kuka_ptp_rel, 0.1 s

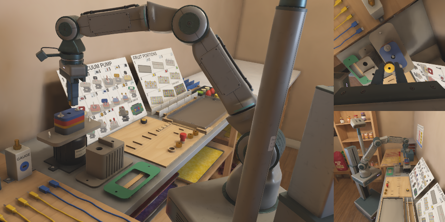R joints -34 35 22 70 -13 77 -43, 462 431 225, 0 0 -100, 99 14 0, 25. Torso joints 448. Base. Camera -482 594 563, 82 -44 -35, -44 -89 9

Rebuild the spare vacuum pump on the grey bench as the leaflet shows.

PTP_REL {A1 -1.24, A2 1.32, A3 -0.06, A4 -2.03, A5 -0.35, A6 0.72, A7 0.78}
GRIP(0.5)
